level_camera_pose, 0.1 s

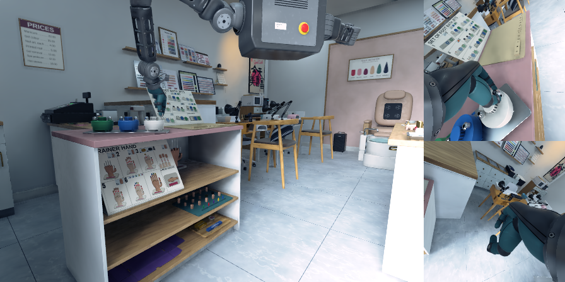R 476 -344 1614, 0 100 1, -24 -1 97, 11, tips 17 29 107, 17 65 108, 7 44 74, -10 40 66. L -252 22 1090, -1 100 0, -11 0 -99, 5, tips 16 -32 124, 16 -61 125, 7 -45 63, -10 -43 56. Base. Camera 916, 0 15 99, 100 0 0
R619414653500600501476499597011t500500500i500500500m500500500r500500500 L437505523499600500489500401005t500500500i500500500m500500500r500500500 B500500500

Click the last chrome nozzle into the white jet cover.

Rt500499500r500500499 L437507522498600501489501401000t501489497i502511496
